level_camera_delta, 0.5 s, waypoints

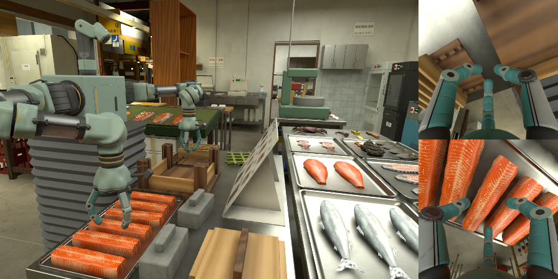R -245 368 611, 0 100 1, -24 1 -97, 70, tips 0 -44 147, 37 21 147, -37 21 147. L -88 321 1131, 1 100 -4, -18 -3 -98, 24, tips 0 20 147, 18 -10 146, -17 -10 147. Base. Camera 427, 0 24 97, 100 -1 0

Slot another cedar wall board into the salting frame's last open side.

R500500501500500500501t500500500i500500500m500500500 L525523657504506501501t500501500i500500500m499499500 B500500500
